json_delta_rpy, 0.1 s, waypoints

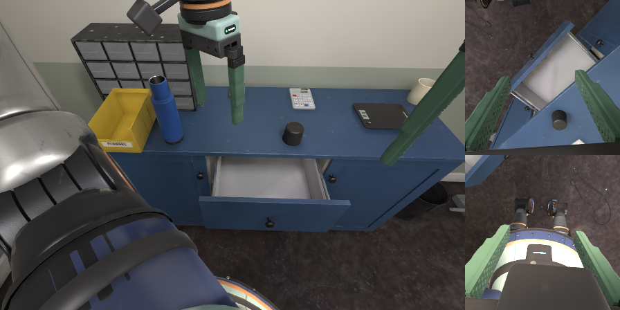R 284 4 1263, 0 0 -100, 0 -100 0, 80. L 285 297 1176, 2 -7 -100, -4 100 -7, 80. Camera 93 56 1405, 44 47 -76, 73 -68 0

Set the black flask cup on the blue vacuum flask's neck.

{"right": {"position": {"x": 0.1, "y": 0.1, "z": 0.0}}, "left": {"position": {"x": 17.4, "y": -11.4, "z": -4.0}, "rotation": {"roll": -8.5, "pitch": -1.2, "yaw": 5.4}}}
